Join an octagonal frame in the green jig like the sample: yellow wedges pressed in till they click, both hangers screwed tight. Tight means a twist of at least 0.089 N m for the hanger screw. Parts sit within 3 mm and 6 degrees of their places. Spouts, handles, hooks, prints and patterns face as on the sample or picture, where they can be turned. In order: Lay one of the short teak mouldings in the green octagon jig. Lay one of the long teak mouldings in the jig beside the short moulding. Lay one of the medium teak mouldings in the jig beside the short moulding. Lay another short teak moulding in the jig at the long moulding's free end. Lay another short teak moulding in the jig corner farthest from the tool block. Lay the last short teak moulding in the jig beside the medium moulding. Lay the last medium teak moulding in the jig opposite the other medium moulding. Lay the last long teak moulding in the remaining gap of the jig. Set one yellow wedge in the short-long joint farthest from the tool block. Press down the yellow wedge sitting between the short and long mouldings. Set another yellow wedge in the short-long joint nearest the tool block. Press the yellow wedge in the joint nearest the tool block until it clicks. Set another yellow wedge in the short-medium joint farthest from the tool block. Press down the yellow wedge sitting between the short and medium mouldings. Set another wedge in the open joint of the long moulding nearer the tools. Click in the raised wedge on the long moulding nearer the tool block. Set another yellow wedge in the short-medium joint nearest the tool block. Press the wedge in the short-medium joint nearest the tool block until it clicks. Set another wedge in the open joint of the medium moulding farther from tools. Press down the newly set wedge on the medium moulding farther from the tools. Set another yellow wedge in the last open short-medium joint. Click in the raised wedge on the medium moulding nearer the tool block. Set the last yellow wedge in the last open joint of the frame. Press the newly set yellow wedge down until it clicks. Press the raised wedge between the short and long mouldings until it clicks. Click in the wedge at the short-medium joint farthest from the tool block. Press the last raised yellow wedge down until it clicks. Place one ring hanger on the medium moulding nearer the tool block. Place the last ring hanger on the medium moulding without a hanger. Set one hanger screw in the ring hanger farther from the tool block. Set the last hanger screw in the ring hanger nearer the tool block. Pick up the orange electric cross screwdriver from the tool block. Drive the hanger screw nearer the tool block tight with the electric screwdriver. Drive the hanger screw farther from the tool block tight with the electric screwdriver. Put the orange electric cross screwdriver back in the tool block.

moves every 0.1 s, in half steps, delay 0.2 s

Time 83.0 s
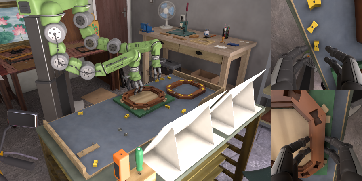C528 R495675588500600499435501576036t518475646i518527647m482526646r482475646e421629573 L534675643500600500533500406044t518530646i518470646m482470646r482530646e457615655

Rt500497500i500502500m500502500r500497500 L498514499
Rt500495500i500505500m500505500r500494500 L498508499
Rt500495500m500504500r500492500
Ri500503500r500492500
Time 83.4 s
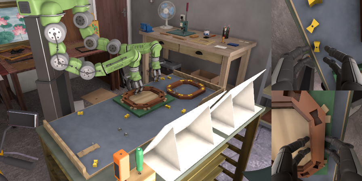C528 R495675588500600499435501576041t518472646i518529647m482529646r482473646e421629573 L534679644500600500533500406040t518528646i518472647m482472647r482528646e457616655

Rr500494501
Rr500496501 Lt500497500i500504500m500503500r500497500
L498502501t500494500i500506500m500506500r500494500
L498506501501500502500
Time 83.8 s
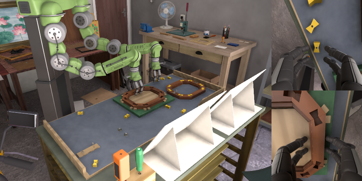C528 R495675588500600499435501576049t518468646i518533647m482533646r482466646e421629573 L534679644501600500533500406041t518528647i518471647m482472647r482528647e457616655

Rr500499500 Lt500494500i500506500m500506500r500494500
Lt500495500i500506500m500506500r500494500
Rr500500501 Lt500495500i500506500m500506500r500494500
Lt500495500i500506500m500506500r500494500
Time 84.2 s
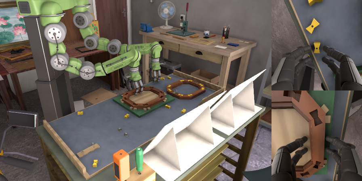C528 R495675588501600499435501576049t518467646i518533647m482533646r482465647e421629573 L534680644500600500533500406029t518522647i518477647m482477647r482523647e458616655

Rr500500501 Lt500495500i500506500m500506500r500494500
Rr500501500 Lt500495500i500506500m500506500r500494500
Lt500495500i500506500m500506500r500494500
Lt500496499i500506498m500506498r500495498
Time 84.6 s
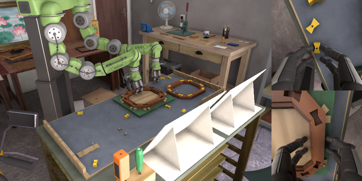C528 R495675588501600499435501576049t518467646i518533647m482533646r482465647e421629573 L534680644500600500533500406016t518516647i518484647m482484647r482516647e458616655

Rr500502500 Lt500486494i500520491m500520491r500480491
Lt500482491i500526486m500525487r500476487
Lt500484492i500523488m500519490r500481490
Rr500502500 Lt500485493i500522489r500483492
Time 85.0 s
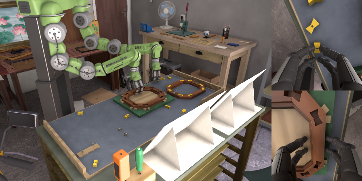C528 R495675588501600499435501576049t518467646i518533647m482533646r482465647e421629573 L534680644500600500533500406006t518512646i518489646m482493645r482508645e458616655

Rr500503500 Lm500515492r500484492
Li500521490
R498498501 L498496499r500485492
R498488501r500503499 L498486499
R498476499 L497472497
R496464493r500501500 L491446488
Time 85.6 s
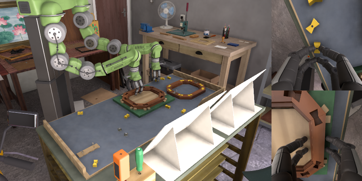C528 R495675588500600499435501576049t518467646i518533647m482533646r482467647e421629573 L534679644500600500533500406005t518511646i518490646m482495644r482506644e458616655

R493460483500498500500r500499500 L480426474
R488472464500494500500 L466426453i500522489m500516491r500483491
R482488441500492500500r500499500 L454440432500502500500t500484492i500523488m500517490r500482490
R472498414500490500500 L442464410
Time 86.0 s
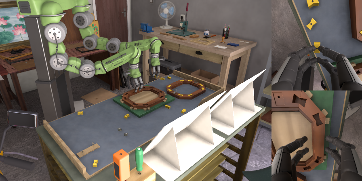C528 R495668586501600499434501575049t518467646i518533647m482533646r482468646e421627573 L532668640500600500533500406005t518511646i518490646m482495644r482506644e456613654

R468498393500486500500 L432484396498502501500
R465500379500484500500 L426496390499502502500
R463500373500482500500 L426498390
R463500371498482501500 L433500400500502500500
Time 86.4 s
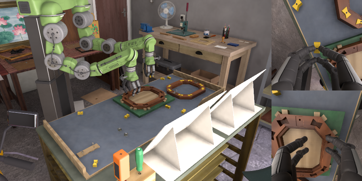C528 R489668568501600500428500569049t518467646i518533647m482533646r482468646e415626567 L520662622501600500532500405005t518510646i518490646m482495644r482505644e449613648

R463498371498484501500 L444502416
R463498371499484502500 L458506437
R463500371499482502500 L470512458
R463500373498482501500 L484518480
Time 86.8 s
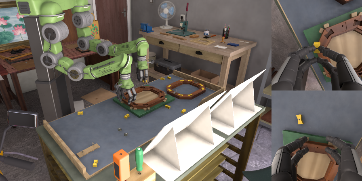C528 R482668541501600501420500560049t518467646i518533647m482533646r482468646e410626560 L507662602501600500531500405005t518510646i518490646m482495644r482505644e442615641

R463498373498482499500 L492520492499502502500
R461498374498484501500
R461498374498484501500 L499502502498500501500
R463498371498482501500
